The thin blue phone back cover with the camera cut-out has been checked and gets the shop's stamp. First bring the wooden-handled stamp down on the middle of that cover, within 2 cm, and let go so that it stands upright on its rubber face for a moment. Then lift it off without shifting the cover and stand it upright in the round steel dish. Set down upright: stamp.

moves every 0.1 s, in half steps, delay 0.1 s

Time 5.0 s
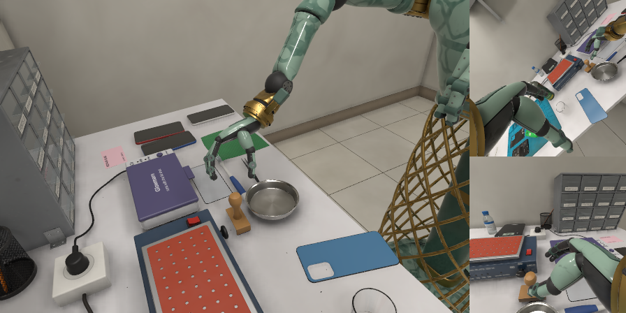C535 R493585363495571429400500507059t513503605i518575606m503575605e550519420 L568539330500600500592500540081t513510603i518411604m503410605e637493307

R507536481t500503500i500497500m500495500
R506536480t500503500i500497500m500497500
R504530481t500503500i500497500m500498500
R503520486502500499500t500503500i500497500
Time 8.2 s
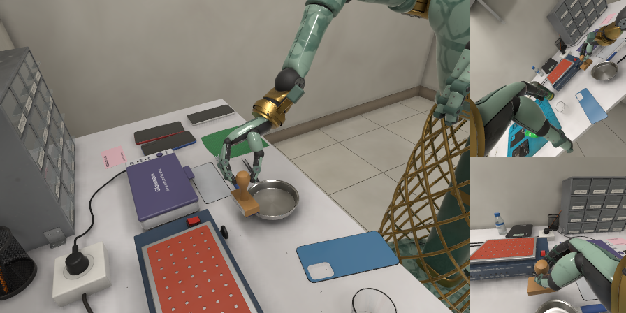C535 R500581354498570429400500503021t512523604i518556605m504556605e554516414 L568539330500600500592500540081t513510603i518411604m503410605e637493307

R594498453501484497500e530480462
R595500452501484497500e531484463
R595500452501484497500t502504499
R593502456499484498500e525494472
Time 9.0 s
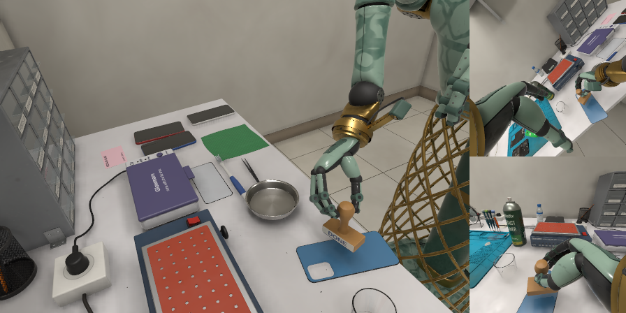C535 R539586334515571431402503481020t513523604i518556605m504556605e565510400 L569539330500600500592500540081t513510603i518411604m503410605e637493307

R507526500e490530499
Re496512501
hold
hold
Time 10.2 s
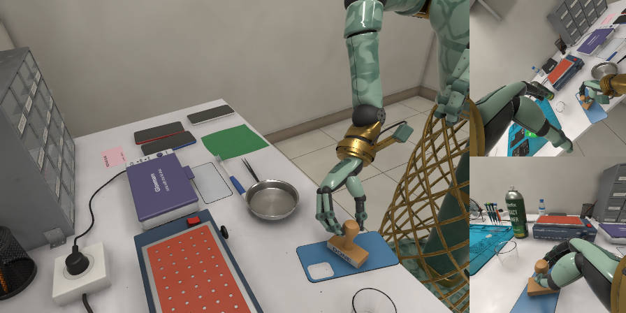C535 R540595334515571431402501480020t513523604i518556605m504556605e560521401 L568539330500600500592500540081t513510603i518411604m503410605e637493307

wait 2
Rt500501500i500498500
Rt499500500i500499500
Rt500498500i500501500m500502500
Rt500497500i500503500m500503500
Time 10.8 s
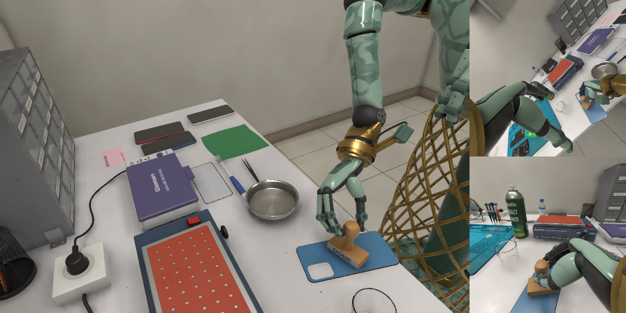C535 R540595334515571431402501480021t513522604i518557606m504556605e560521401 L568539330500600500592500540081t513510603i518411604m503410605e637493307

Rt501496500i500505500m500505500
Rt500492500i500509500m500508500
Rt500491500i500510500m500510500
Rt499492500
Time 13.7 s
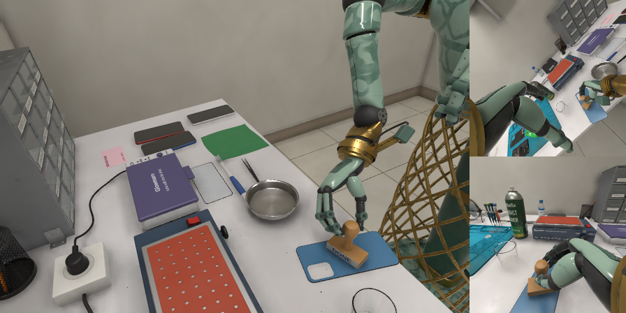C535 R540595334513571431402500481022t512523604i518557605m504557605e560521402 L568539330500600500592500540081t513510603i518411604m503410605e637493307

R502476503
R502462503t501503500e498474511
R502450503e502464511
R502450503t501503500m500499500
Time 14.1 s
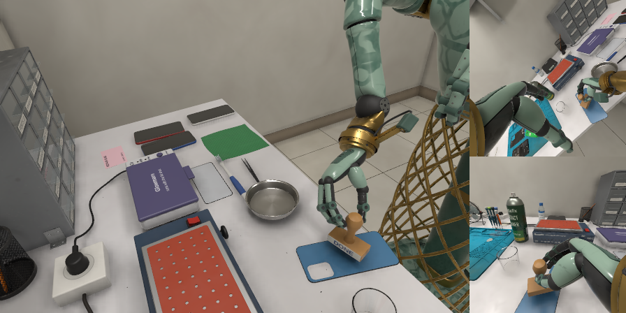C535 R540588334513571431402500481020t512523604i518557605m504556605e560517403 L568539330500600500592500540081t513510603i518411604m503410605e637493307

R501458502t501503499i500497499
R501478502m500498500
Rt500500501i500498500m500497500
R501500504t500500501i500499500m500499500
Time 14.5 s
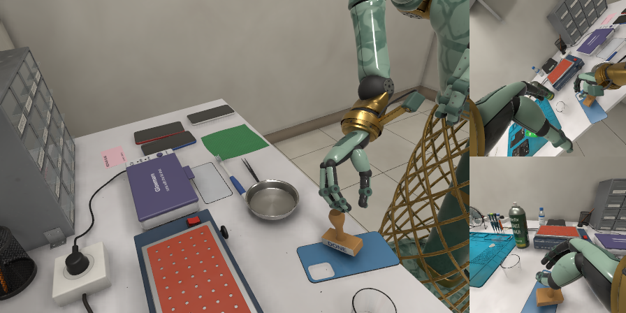C535 R540581334513571431402500481015t513526604i518554605m504554605e561510404 L569539330500600500592500540081t513510603i518411604m503410605e637494307

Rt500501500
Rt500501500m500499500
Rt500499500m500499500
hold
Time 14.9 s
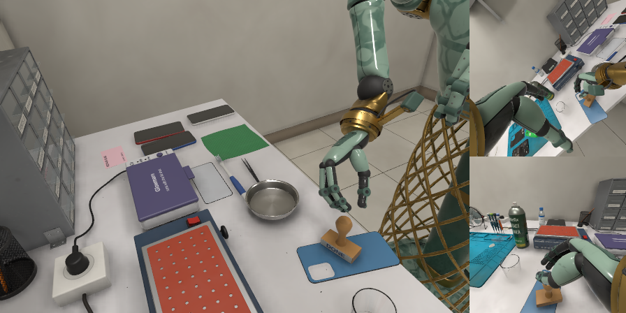C535 R540581334513571430402500481014t513526604i518553605m504553605e561510405 L568539330500600500592500540081t513510603i518411604m503410605e637494307

Rt500496500i500503500m500503500
R501502504t500488500i500512500m500512500
R497506507t500485500i500515501m500515500
R494510509500498500500
R495516510
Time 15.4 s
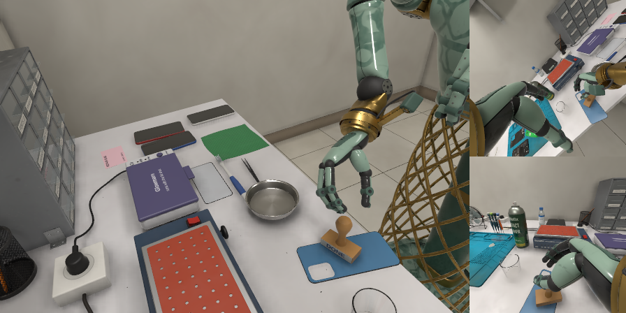C535 R540582335514571431402500481037t513515604i518565605m504565605e560511405 L569539330500600500592500540081t513510603i518411604m503410605e637494307

R495522510
R495526510m500501500
R498532508
R499534506
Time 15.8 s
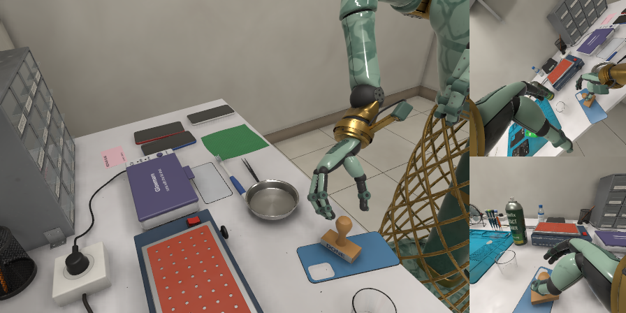C535 R538588336514571431402500480045t513510604i518568606m504568605e558516406 L568539330500600500592500540081t513510603i518411604m503410605e637494307

R501528504
R502522503
R502516503
R502510503
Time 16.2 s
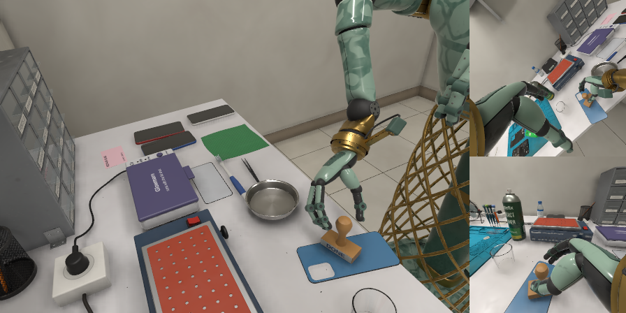C535 R538593337514571431402500480045t513510604i518568606m504568605e557521405 L568539330500600500592500540081t513510603i518411604m503410605e637494307

R501504502
hold
hold
R501500504500502500500t500503500i500498500m500498500
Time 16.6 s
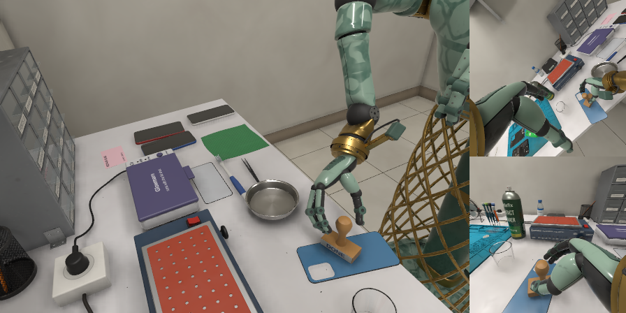C535 R538595336514571431402500480045t513510604i518568606m504568605e557522405 L568539330500600500592500540081t513510603i518411604m503410605e637494307

R502502506t500512500i500489500m500489500
Rt500512500i500488500m500488500
Rt500511500i500488500m500488500
Rt500503500m500495500
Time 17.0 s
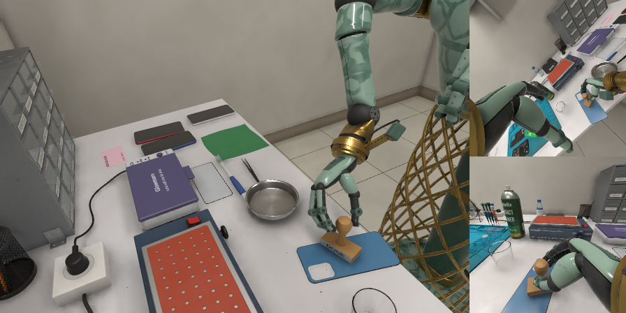C535 R538595337513571431402500481023t513521604i518557606m504557605e557522405 L568539330500600500592500540081t513510603i518411604m503410605e637494307

Rt500503500m500496500
Rt500501500i500497499m500500499
Rt500503499i499496499m500499500
Rt500505499i499495499m500498500
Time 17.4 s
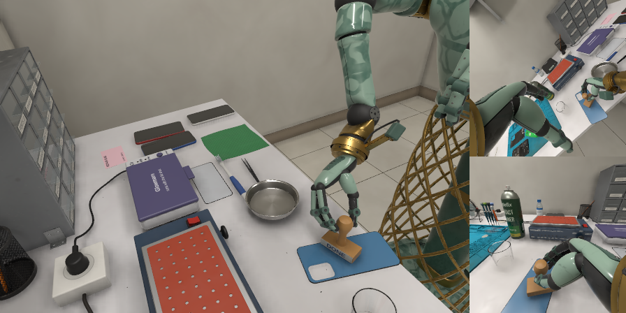C535 R538595337513571431402500481020t513522605i518555606m504554605e557522405 L568539330500600500592500540081t513510603i518411604m503410605e637494307

Rm500498500
hold
R502498503
R502488503t501504499
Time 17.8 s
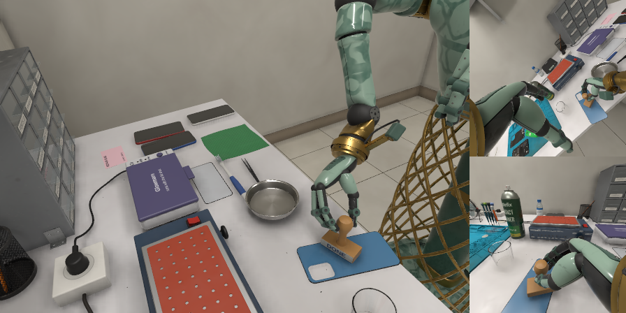C535 R538595337514571431402500481018t512522604i517554606m504553605e557522405 L568539330500600500592500540081t513510603i518411604m503410605e637494307

R499476503
R501462502
R502452503
R502450503
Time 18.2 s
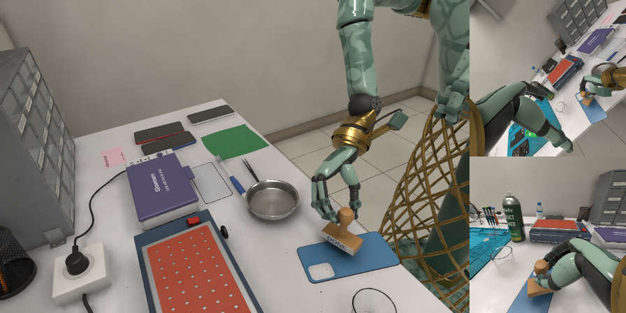C535 R538589337513571431402500481018t512522604i517554606m504553605e558518406 L568539330500600500592500540081t513510603i518411604m503410605e637494307

R502458503
R501476502
R501492502
hold
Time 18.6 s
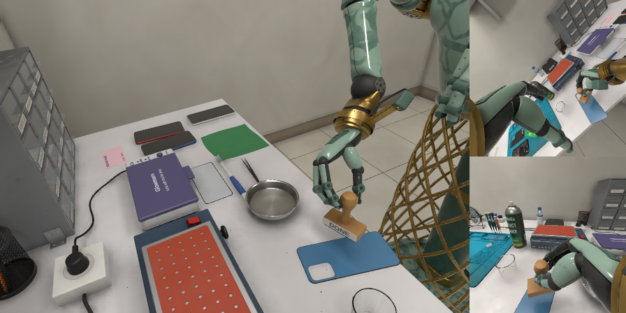C535 R538582337514571431402500481018t512522604i517554606m504553605e560510407 L569539330500600500592500540081t513510603i518411604m503410605e637494307

hold
hold
hold
R487500520500504500500
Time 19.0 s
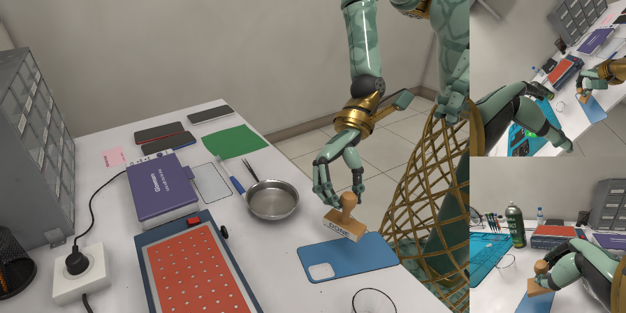C535 R538582337514571431402500481018t512522604i517554606m504553605e560510407 L568539330500600500592500540081t513510603i518411604m503410605e637494307

R472500537500510500500
R457498554500514500500
R447498568500516500500
R439500575500518500500
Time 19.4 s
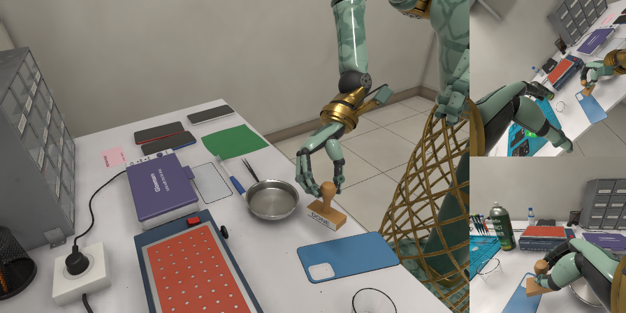C535 R530582345508571430401500489018t512522604i517554606m504553605e557510412 L568539330500600500592500540081t513510603i518411604m503410605e637494307

R439500575500520500500
R443502573502520499500
R448506567502518499500
R461514549500512500500
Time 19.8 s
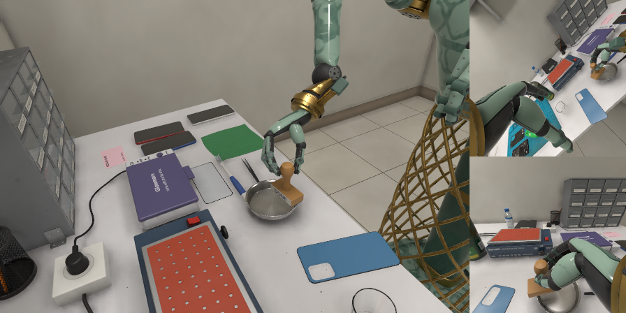C535 R517582361499571430400501503018t512522604i517554606m504553605e553509422 L568539330500600500592500540081t513510603i518411604m503410605e637494307

R476520532
R489514517
hold
hold
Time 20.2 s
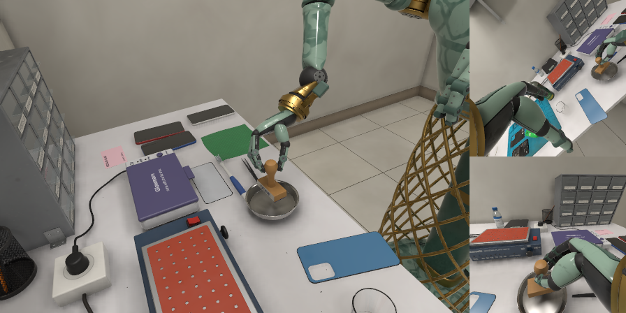C535 R512585367496571430400501506018t512522604i517554606m504553605e550512427 L568539330500600500592500540081t513510603i518411604m503410605e637494307

hold
hold
hold
R500498500
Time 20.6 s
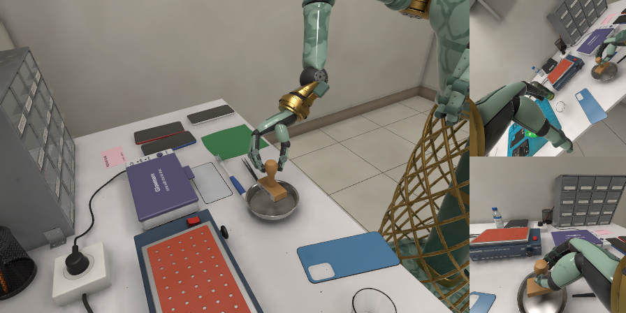C535 R512585367496571430400501506018t512522604i517554606m504553605e550512427 L568539330500600500592500540081t513510603i518411604m503410605e637494307

hold
hold
hold
R504514502
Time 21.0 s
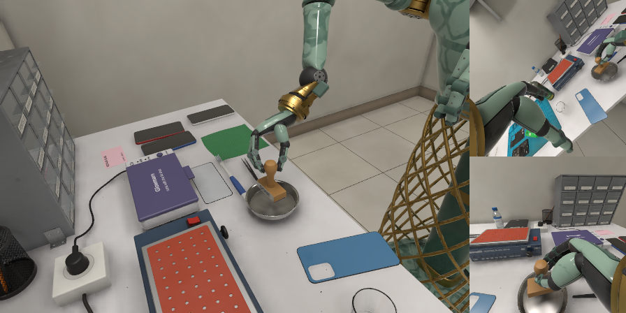C535 R511585366496571430400501507018t512522604i517554606m504553605e550512427 L568539330500600500592500540081t513510603i518411604m503410605e637494307

R504528502
R504528502
R502524503
R502516503
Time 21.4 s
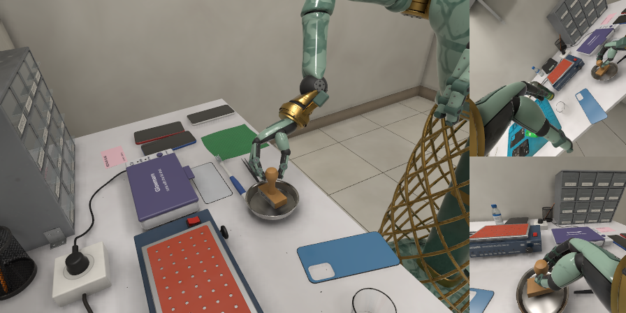C535 R512591366496571430400501506018t512522604i517554606m504553605e549517426 L568539330500600500592500540081t513510603i518411604m503410605e637494307

R502510503
R501504502
hold
hold
R501500502502500499500
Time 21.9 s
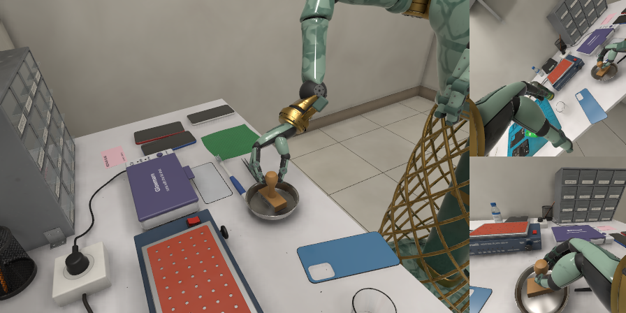C535 R512592366496571430400501506018t513522604i517554606m504553605e549519426 L569539330500600500592500540081t513510603i518411604m503410605e637494307

hold
Rt500502500i500498499
R504500502t499500500i500501500
Rt500498500i500502500m500502500
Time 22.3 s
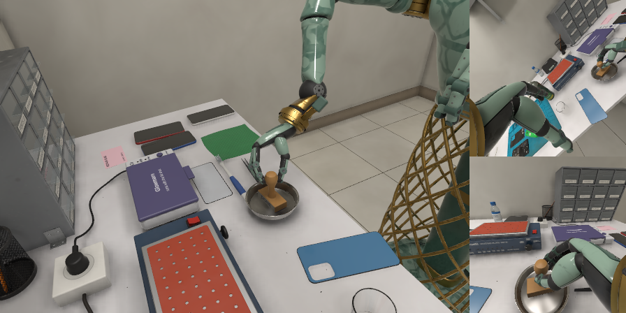C535 R512592366496572430400501507018t513522604i517554606m504553605e549518426 L568539330500600500592500540081t513510603i518411604m503410605e637494307

Rt500497500i500503500m500503500
Rt500496500i500504500m500505500
Rt500492500i500510500m500509500
Rt500485500i500516499m500517500
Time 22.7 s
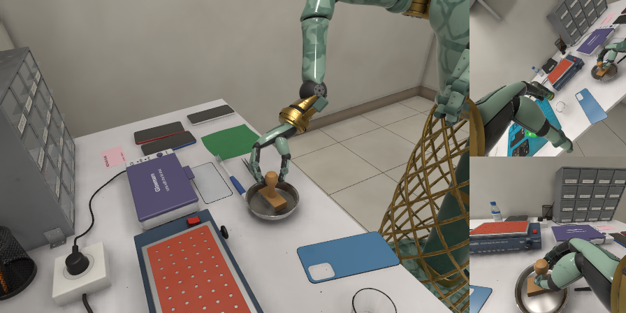C535 R512592366496572430400501506026t512519604i517558606m504556605e549518426 L568539330500600500592500540081t513510603i518411604m503410605e637494307

Rt500482500i500518499m500520500
Rt500487500m500515500
hold
hold
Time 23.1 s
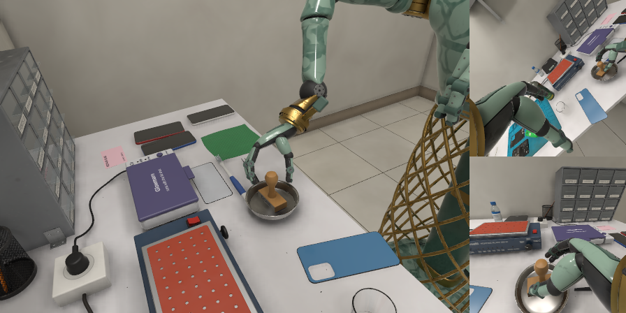C535 R512592366496572430400501506060t512503605i517575605m504575605e549518426 L568539330500600500592500540081t513510603i518411604m503410605e637494307

hold
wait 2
R502496506
R503488512
R503478522
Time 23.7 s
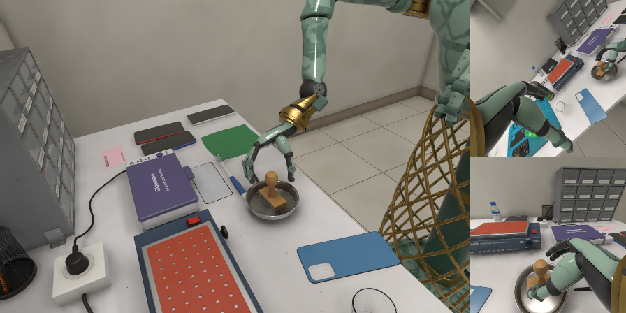C535 R512592367497572430400501507064t512501604i517577605m503577605e549518426 L568539330500600500592500540081t513510603i518411604m503410605e637494307

R503468534
R503452538
R504436543
R505430537
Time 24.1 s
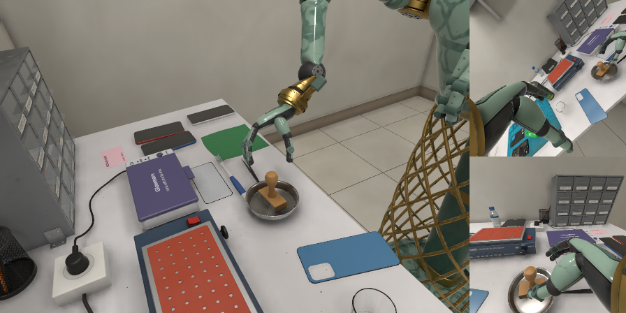C535 R512583374496572430400501507064t512501604i517577605m504577605e550511433 L568539330500600500592500540081t513510603i518411604m503410605e637494307

R502432525
R502444513
R502458506
R501472502
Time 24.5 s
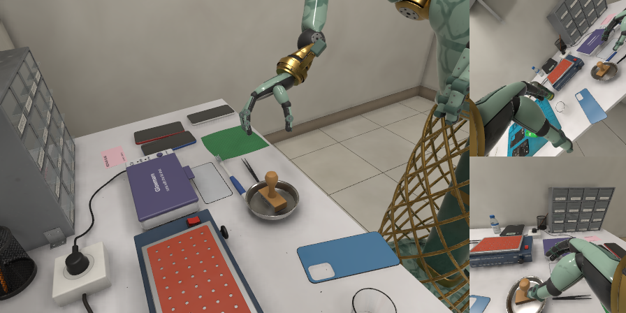C535 R512570379496572430400501506064t512501604i517577605m504577605e555499439 L568539330500600500592500540081t513510603i518411604m503410605e637494307

R501488502
hold
hold
hold
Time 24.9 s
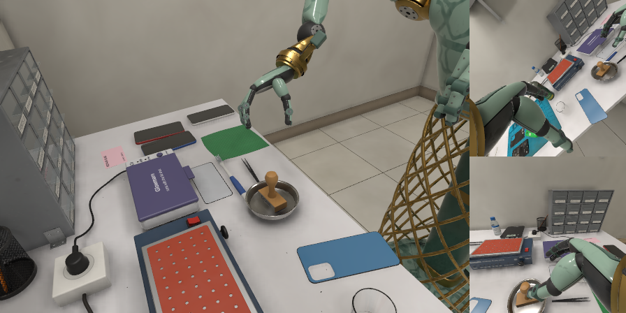C535 R512567379496572430400501507064t512501604i517577605m504577605e557497440 L568539330500600500592500540081t513510603i518411604m503410605e637494307

hold
hold
hold
hold
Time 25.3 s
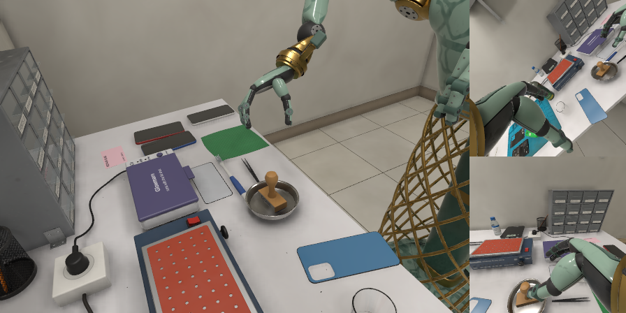C535 R512567379496572430400501506064t512501604i517577605m504577605e557497440 L568539330500600500592500540081t513510603i518411604m503410605e637494307

hold
hold
hold
hold
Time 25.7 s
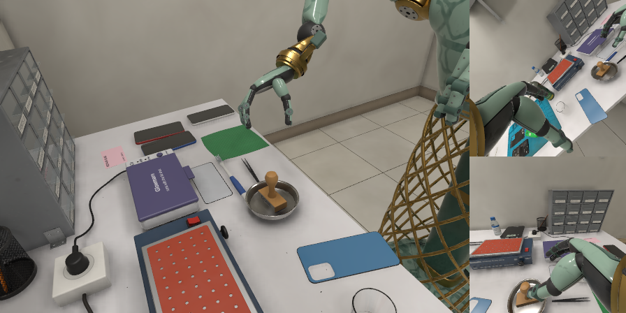C535 R512567379496572430400501506064t512501604i517577605m504577605e557497440 L568539330500600500592500540081t513510603i518411604m503410605e637494307

done
